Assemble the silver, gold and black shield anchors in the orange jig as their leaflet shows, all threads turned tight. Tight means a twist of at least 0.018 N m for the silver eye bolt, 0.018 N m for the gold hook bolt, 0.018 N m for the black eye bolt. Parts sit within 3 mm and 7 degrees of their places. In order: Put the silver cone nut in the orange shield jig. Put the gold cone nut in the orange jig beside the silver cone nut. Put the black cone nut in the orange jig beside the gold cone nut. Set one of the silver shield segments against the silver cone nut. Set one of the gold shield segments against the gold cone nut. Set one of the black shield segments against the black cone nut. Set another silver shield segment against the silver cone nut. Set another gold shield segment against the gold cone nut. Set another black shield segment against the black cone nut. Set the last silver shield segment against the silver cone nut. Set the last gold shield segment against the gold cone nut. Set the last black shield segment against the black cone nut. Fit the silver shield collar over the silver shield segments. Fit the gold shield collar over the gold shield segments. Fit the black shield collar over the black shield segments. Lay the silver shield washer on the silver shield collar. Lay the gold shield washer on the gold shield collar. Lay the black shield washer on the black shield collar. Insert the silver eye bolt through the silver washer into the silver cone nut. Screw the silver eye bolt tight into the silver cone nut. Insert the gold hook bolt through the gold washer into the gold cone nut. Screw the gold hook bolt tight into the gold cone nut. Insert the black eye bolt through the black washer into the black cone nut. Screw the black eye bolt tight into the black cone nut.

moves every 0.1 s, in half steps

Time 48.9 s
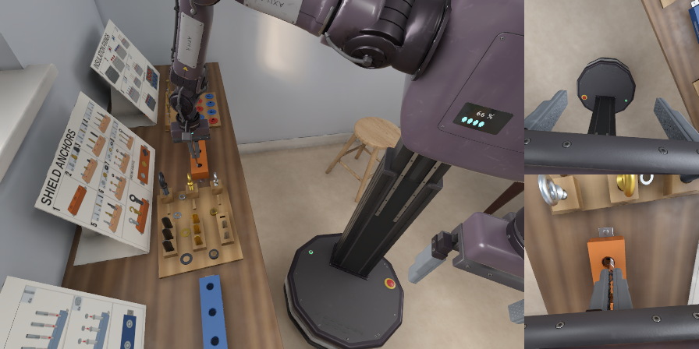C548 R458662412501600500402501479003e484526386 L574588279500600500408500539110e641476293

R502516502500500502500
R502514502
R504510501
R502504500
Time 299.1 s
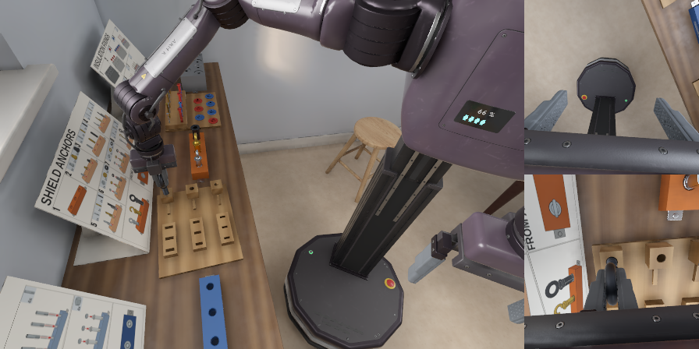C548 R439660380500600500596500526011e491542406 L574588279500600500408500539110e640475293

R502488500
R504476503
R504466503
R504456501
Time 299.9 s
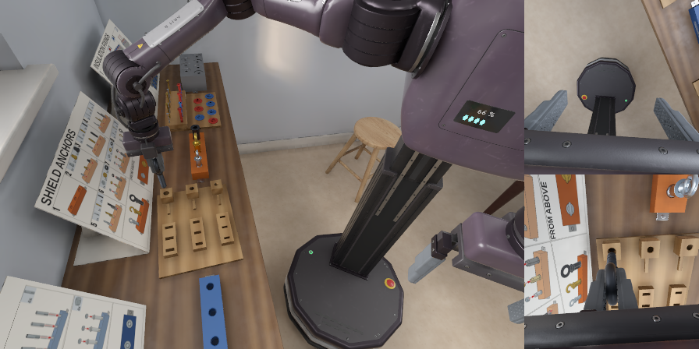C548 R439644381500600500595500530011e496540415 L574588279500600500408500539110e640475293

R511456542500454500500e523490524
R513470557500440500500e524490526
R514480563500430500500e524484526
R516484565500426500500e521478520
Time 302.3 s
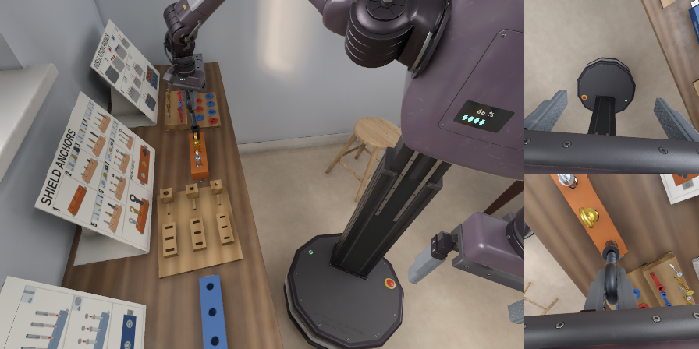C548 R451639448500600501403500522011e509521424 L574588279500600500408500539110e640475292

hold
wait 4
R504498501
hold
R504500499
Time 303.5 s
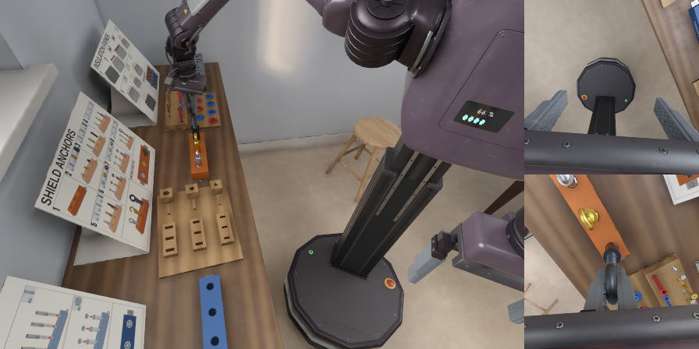C548 R452642448500600500403500523011e508522424 L574588279500600500408500539110e640475292

R502514500
R502508500
R504502501
hold
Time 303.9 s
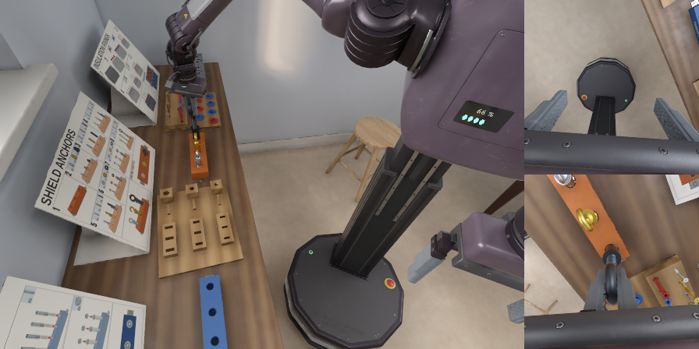C548 R452645447500600501403500523011e507524424 L574588279500600500408500539110e640475292

hold
hold
R502504502
R502514502
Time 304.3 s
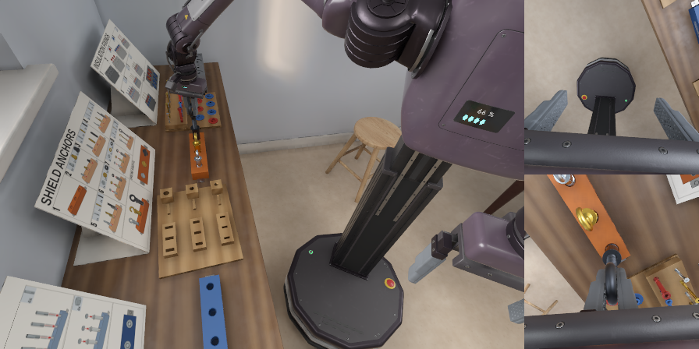C548 R452645448500600501403500523011e507525424 L574588279500600500408500539110e640475292

R502522500
R504528501
R504530501
R504528501
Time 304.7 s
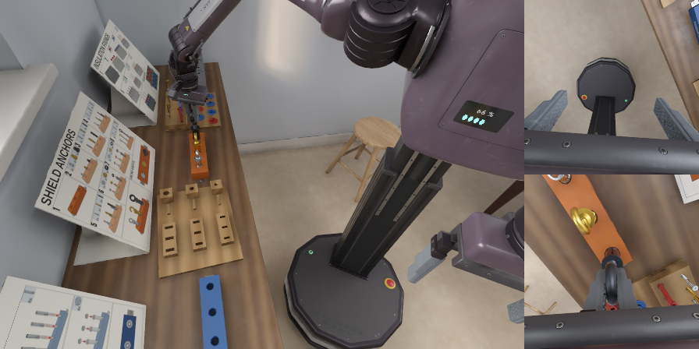C548 R452653448500600500403500523011e505529423 L574588279500600500408500539110e640475292

R502522502e494528499
R502516500
R504510501
R504504501500508502500
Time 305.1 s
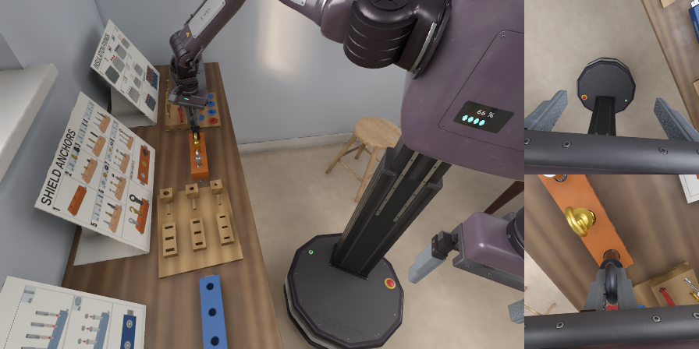C548 R452656448500600500403500523011e504533423 L574588279500600500408500539110e641475293

R504506501500548500500
R504506501498590500500
R504506501498612500500
R504506501500616500500e522536518
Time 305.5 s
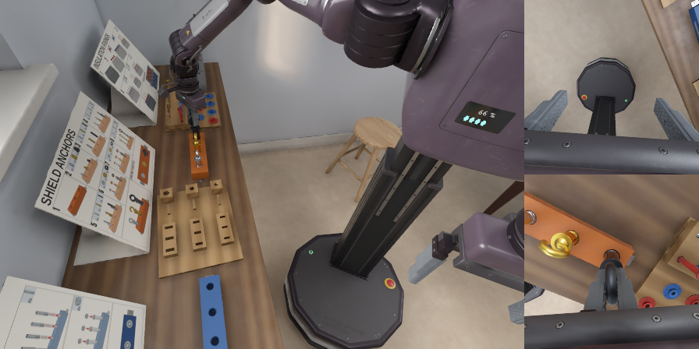C548 R452656448500600500438500579011e507536426 L574588279500600500408500539110e640475293

R504506499500616500500
R504506501500616500500
R504506501498618500500e516546513
R504506501500618500500
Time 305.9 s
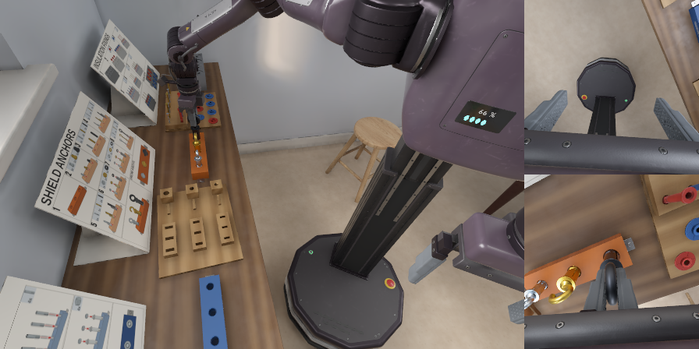C548 R452656448500600500521500598011e512544430 L574588279500600500408500539110e640475293

R504506499500616500500
R506506501498616500500
R506506501498616500500
R504506501500616500500
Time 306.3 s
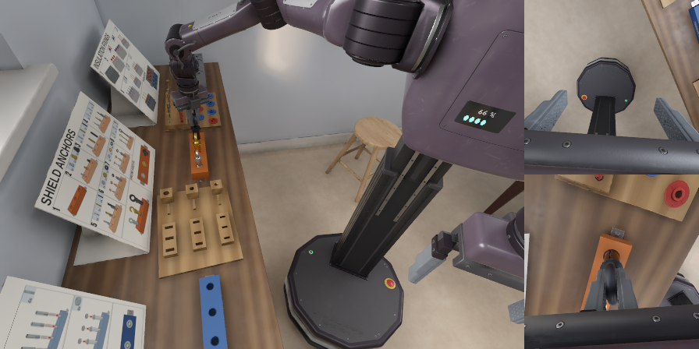C548 R452656448500600500588500547011e515551431 L574588279500600500408500539110e640475293

R504506499500618500500e512544498
R506506501498618500500
R506506501498616500500
R506506501498616500500
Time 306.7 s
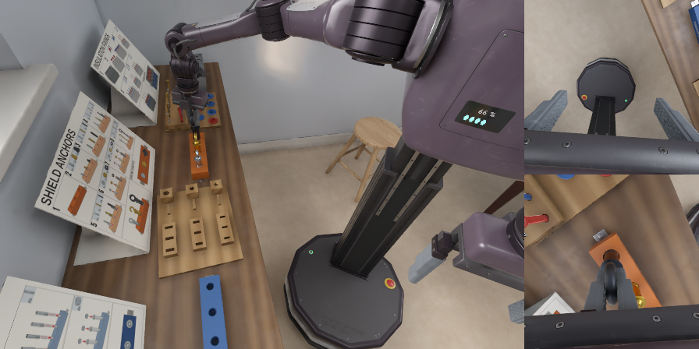C548 R452656448500600500596500473011e518559431 L574588279500600500408500539110e640475293

R506506501500618500500
R506506501500618500500
R506504501498616500500
R506504501498610500540e499508496
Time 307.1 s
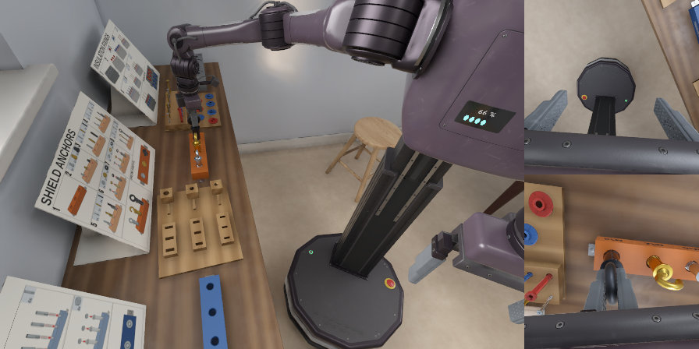C548 R452656448500600500531500405011e519564430 L574588279500600500408500539110e640475293

R504502501498568500540
R506502501498524500540
R506502501500504500540
R502500500500500500536
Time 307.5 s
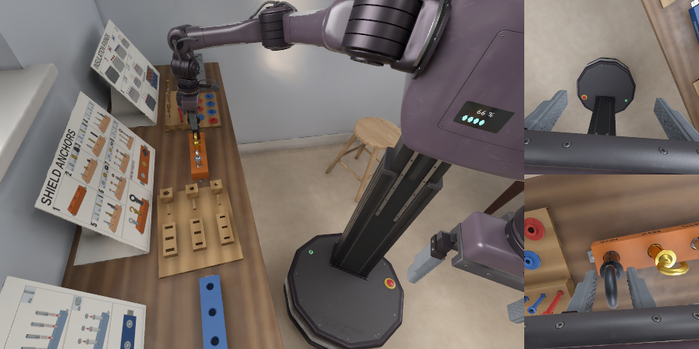C548 R452657448500600500511500401045e520564430 L574588279500600500408500539110e640476293

hold
R504496499
hold
hold
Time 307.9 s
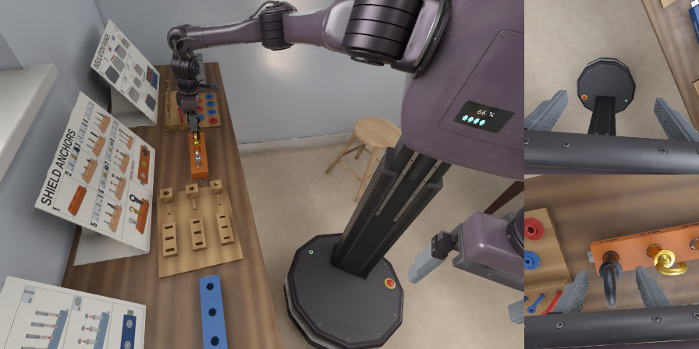C548 R452657448500600500511500401060e520564430 L574588279500600500408500539110e640475293

hold
R502498500500492500500
R502496500500452500500
R504494501500406500500
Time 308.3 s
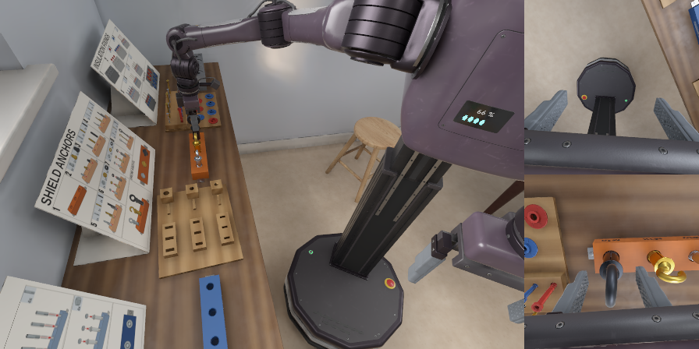C548 R452657448500600500526500404060e519563431 L574588279500600500408500539110e640475293

R504494501500386500500
R502496500500382502500
R502498500500382502500
R502498500500382500500
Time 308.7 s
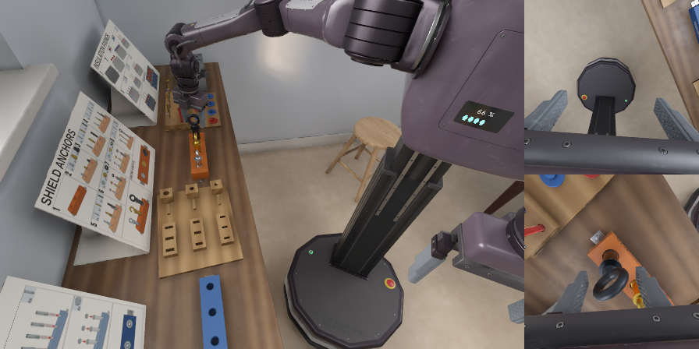C548 R452656448500600500595500470060e517556432 L574588279500600500408500539110e640475293

R502498500500382500500
R502498500500382502500
R504498503500382502500
R504496501500382500500
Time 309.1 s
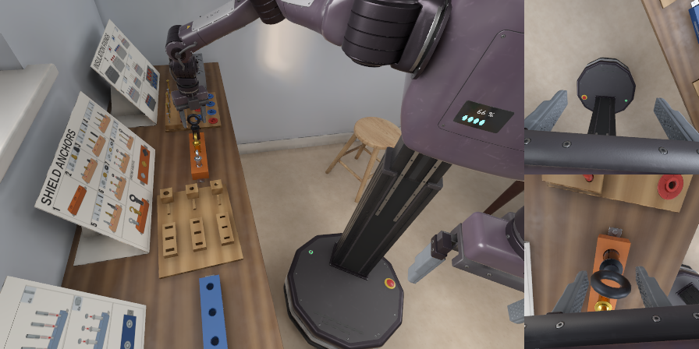C548 R452656448500600499589500546060e514548431 L574588279500600500408500539110e640475293

R504496501502382500500
R502498500500382502500
R502498500500384502500e482472487
R502498500500392500500
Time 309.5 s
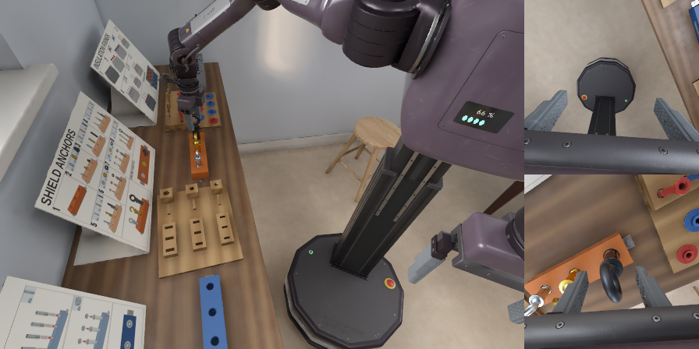C548 R452656448500600500519500598060e510540429 L574588279500600500408500539110e640476293

R502498500500432500500
R504498501
R504498501500498502500
hold
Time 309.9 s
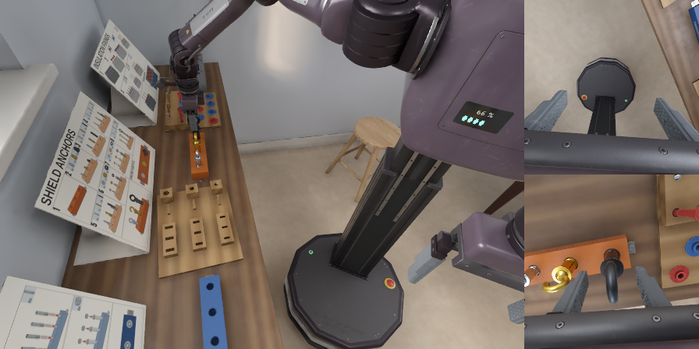C548 R452656448500600500489500599060e509537427 L574588279500600500408500539110e641476293

hold
R502498500500500500460
R502498500500500500460
R502498500500500500460
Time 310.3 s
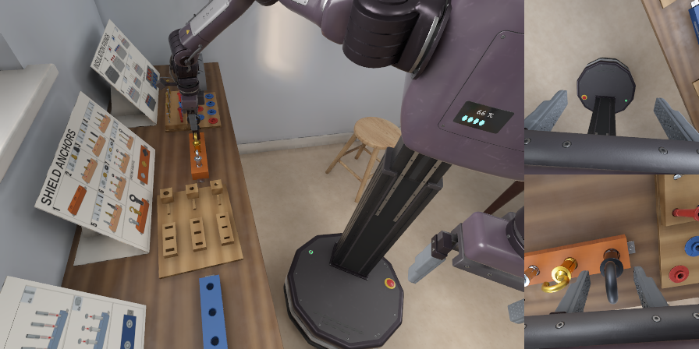C548 R452656448500600500489500599047e509537427 L574588279500600500408500539110e641476293

R502498500500500500460
R502498500500500500460
hold
hold
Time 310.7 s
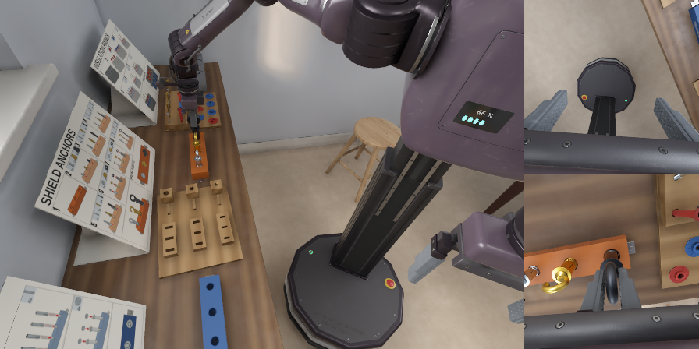C548 R452656448500600500489500599011e508537427 L574588279500600500408500539110e641476293

hold
hold
hold
R504498501500508500500
R504502501500550500500
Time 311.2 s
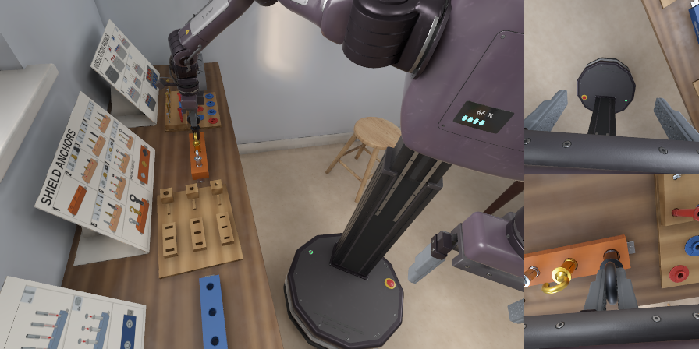C548 R452656448500600500490500599011e508537427 L574588279500600500408500539110e641476293

R504508501500594500500e515542510
R504508501500614500500
R504508503500620500500
R504508503498620500500
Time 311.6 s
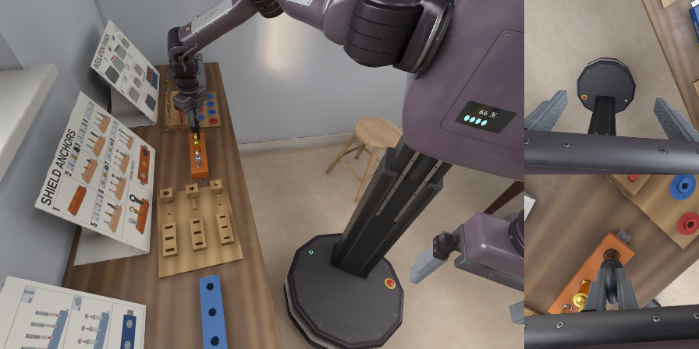C548 R452656448500600500565500576011e512545430 L574588279500600500408500539110e640475293

R504508501500618500500
R504508501500618500500
R504508503500620500500
R506508503500620500500
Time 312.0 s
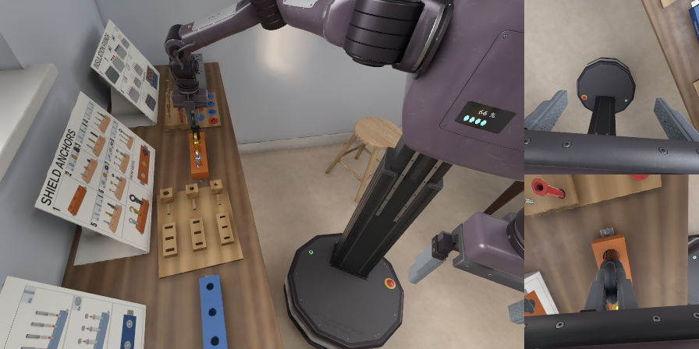C548 R452656448500600500600500509011e515552431 L574588279500600500408500539110e640475293

R506508503500620500500
R506508503500620500500e511546496
R506508503498620500500
R506506501498620500500
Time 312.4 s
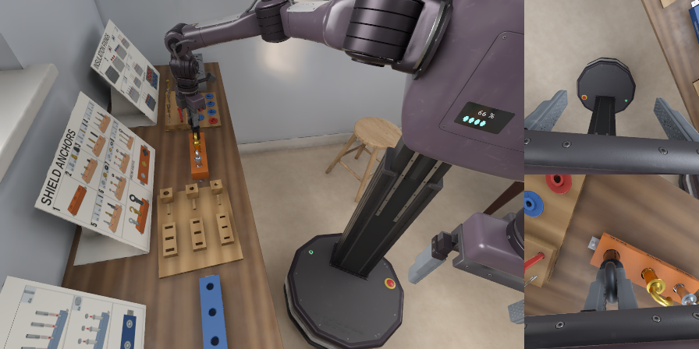C548 R451656448500600500560500420011e518560431 L574588279500600500408500539110e640476293

R506504501500610500540
R506504501500570500540
R506504501498526500540
R506504501498504500540
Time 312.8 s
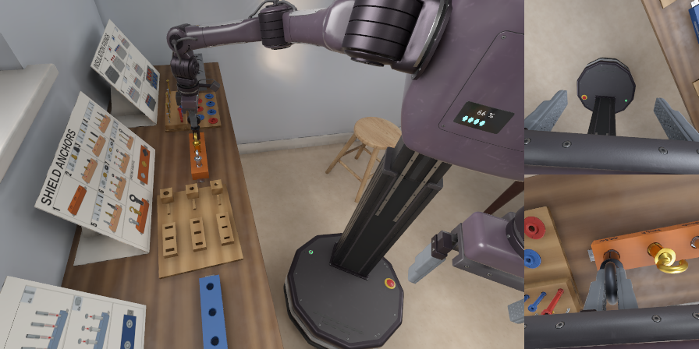C548 R451656448499600500511500401011e519564430 L574588279500600500408500539110e640476293

R506504501500500498540
R504498501500500500535
hold
hold
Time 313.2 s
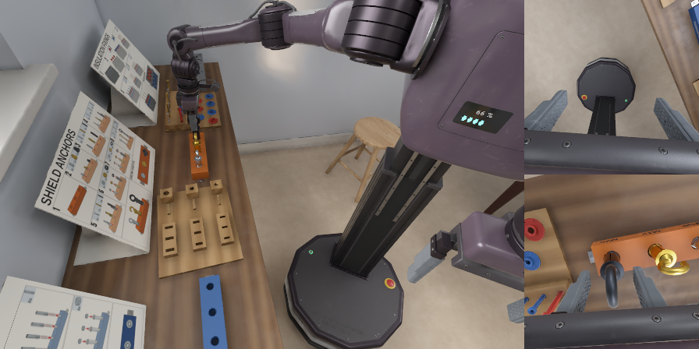C548 R452657448500600500511500401060e520564431 L574588279500600500408500539110e641476293

hold
hold
R502498500500492500500
R502496500500450500500
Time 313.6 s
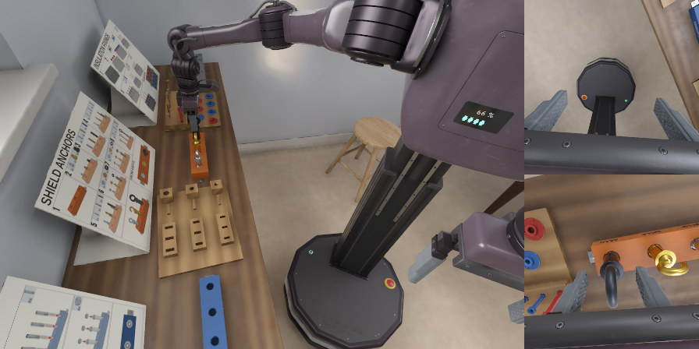C548 R452657448500600500513500401060e519564431 L574588279500600500408500539110e641476293

R502494500500406500500
R502494500500386500500
R504496501500382500500
R502498500500380502500
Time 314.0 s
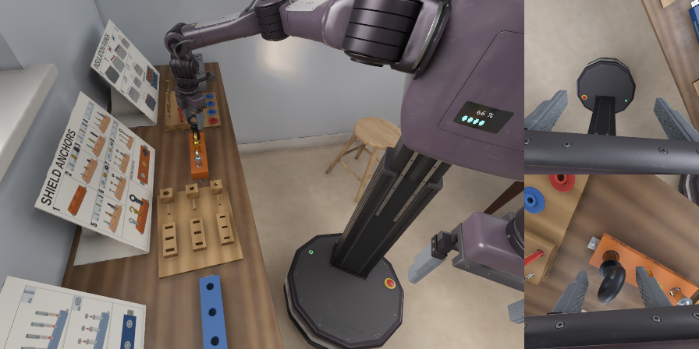C548 R452656448501600500580499440060e517557431 L574588279500600500408500539110e641476293

R502498500500382502500
R504498501502382502500
R504498501502382500500e486472496
R504498501500382500500
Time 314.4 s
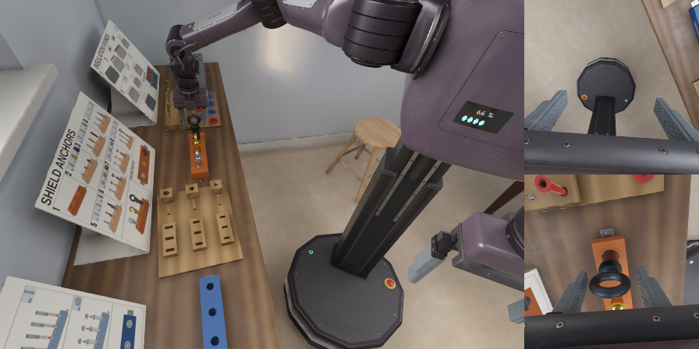C548 R452656448500600500597500525060e515550432 L574588279500600500408500539110e641476293

R500496500500382500500
R502498500500382500500
R502498500500382502500
R504498501500384502500e483472489
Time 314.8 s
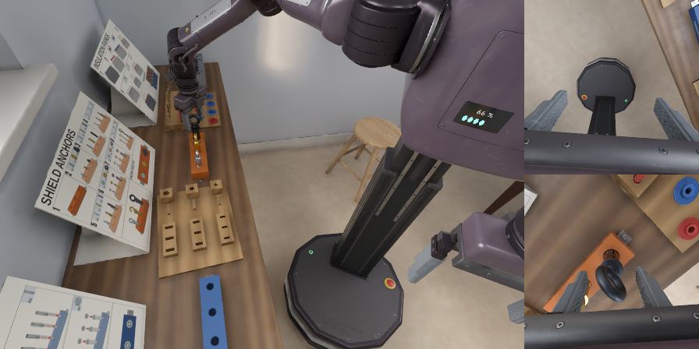C548 R452656448500600500540500592060e511542429 L574588279500600500408500539110e641476293

R504498501500392500460
R502498500500432500460
R504498501500476500460
hold
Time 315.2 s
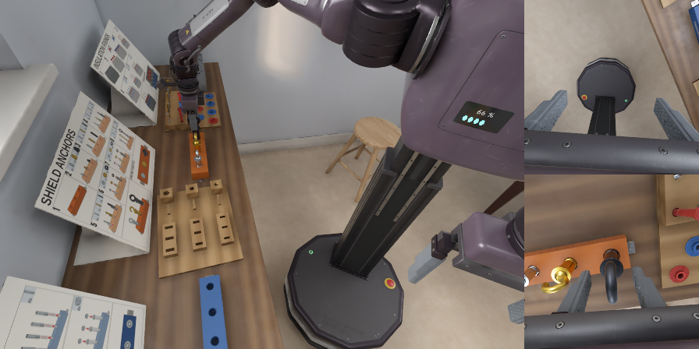C548 R452656448500600500489500599052e509538427 L574588279500600500408500539110e641475293

R502496502500502500460
R502498502500502500470
R502498500
hold
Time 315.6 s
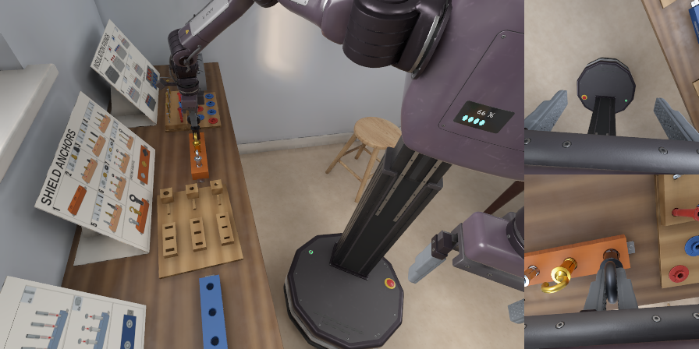C548 R452656448500600500489500599011e508538427 L574588279500600500408500539110e641475293

R502500500500508502500
R502504500500550502500
R502508500500594500500
R502510500500614500500e515548510
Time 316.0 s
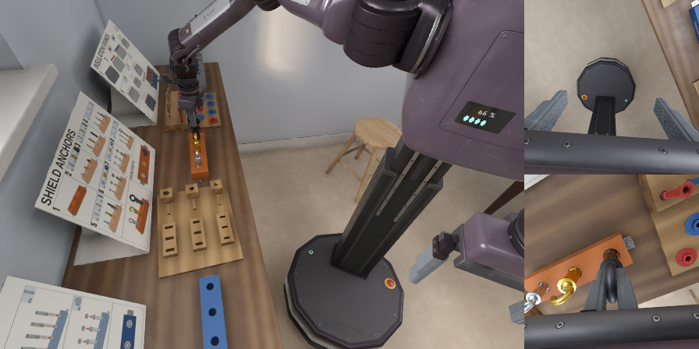C548 R452656448500600500525500597011e510541428 L574588279500600500408500539110e640475293

R502510502500620502500
R502510502500620502500
R504510503500620500500
R504510503500620500500
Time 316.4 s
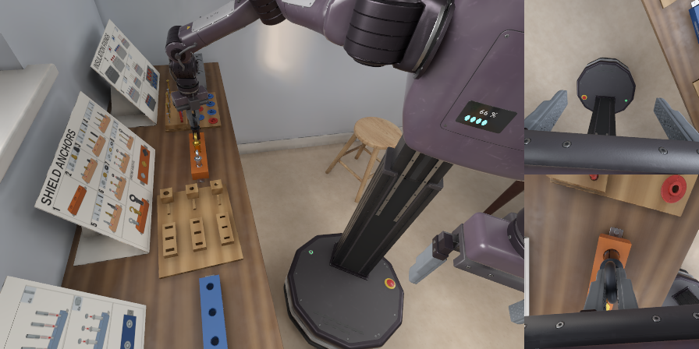C548 R452656448500600500591500541011e514549431 L574588279500600500408500539110e640475293

R504510503500620500500
R506510503500620500500
R506510503500620500500
R506510503498620500500e513546494
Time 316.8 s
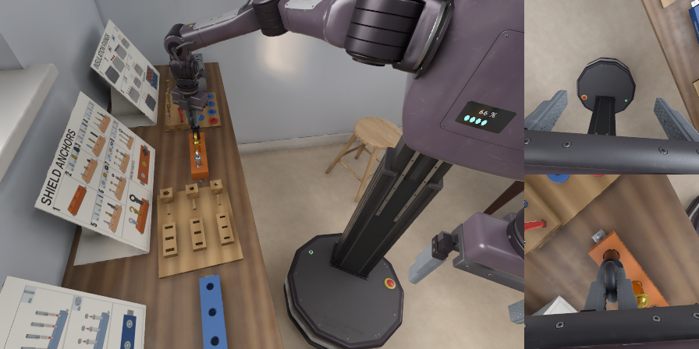C548 R451656448500600500594500465011e516556431 L574588279500600500408500539110e640475293

R506510503498620500500
R508508501500620500500
R508506501500612500500
R508504501498570500500
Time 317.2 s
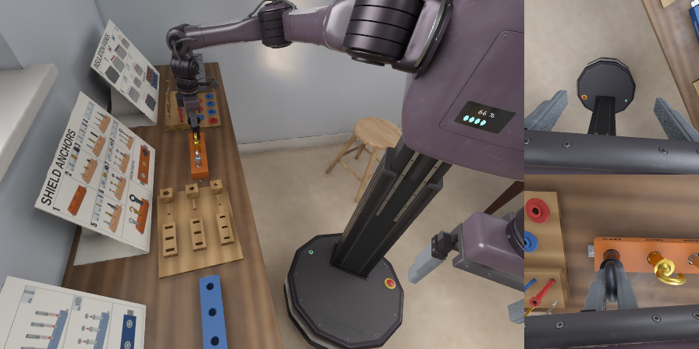C548 R451656448499600501523501403011e519563430 L574588279500600500408500539110e640476293

R508504501498526500500
hold
R506504501500502498500
hold
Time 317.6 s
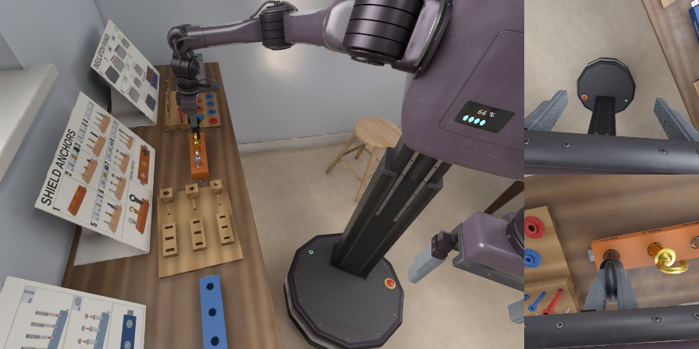C548 R451656448499600500511500401011e519564430 L574588279500600500408500539110e640475293

hold
R508504501498500500540
R508504501498500500540
R506504501500500498540
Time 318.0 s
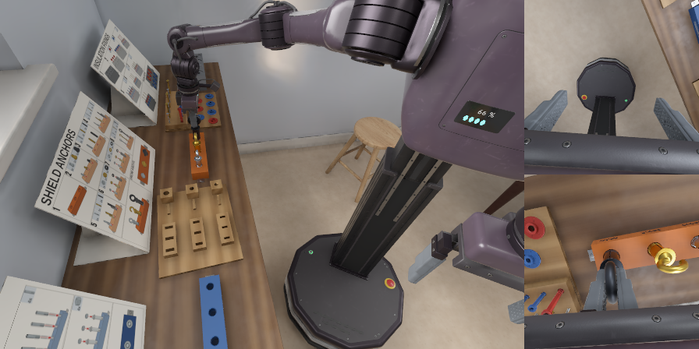C548 R451656448499600500511500401011e520564430 L574588279500600500408500539110e640475293

R506504501500500498540
R506504501500500500540
R504500501500500500531
hold
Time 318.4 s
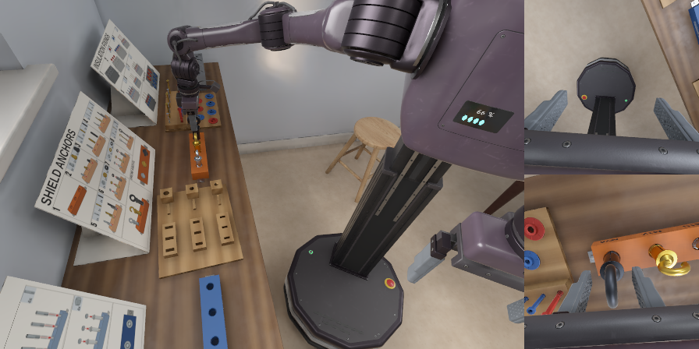C548 R452657448500600500511500401051e519564430 L574588279500600500408500539110e640475293

R504496499
hold
hold
R504498501500492500500
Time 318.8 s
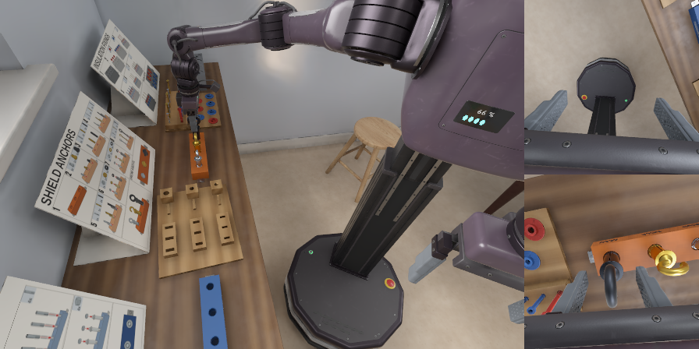C548 R452657448500600500511500401060e519564430 L574588279500600500408500539110e640475293

R502496500500450500500
R502494500500406500500
R502494500500386500500
R502496500500384500500
